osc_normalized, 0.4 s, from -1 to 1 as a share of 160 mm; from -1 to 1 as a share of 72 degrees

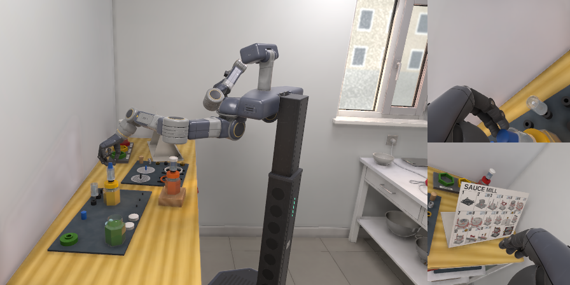R 416 -264 402, 0 0 -100, 100 0 0, 96, tips 15 -12 123, 21 106 124, 4 106 125, -13 107 122, -28 104 102. L 526 471 204, -5 7 -100, -82 -57 0, 14, tips 16 -31 124, 24 -60 125, 6 -59 125, -10 -43 56, -22 -42 51. Base. Camera -525 1395 739, 48 -83 -30, -86 -51 6

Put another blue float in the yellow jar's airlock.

[0.000, 0.000, 0.000, 0.000, 0.000, 0.000, -1.00, 0.000, 0.000, 0.000, 0.000, 0.000, 0.000, 0.000, 0.000, 0.000, 0.000, 0.000, 0.000, 0.000, 0.000, 0.000, -0.003, -0.001, -0.036, 0.000, 0.000, 0.000, 1.00, 0.000, 0.000, 0.000, 0.000, 0.000, 0.000, 0.000, 0.000, 0.000, 0.000, 0.000, 0.000, 0.000, 0.000, 0.000, 0.000, 0.000, 0.000]
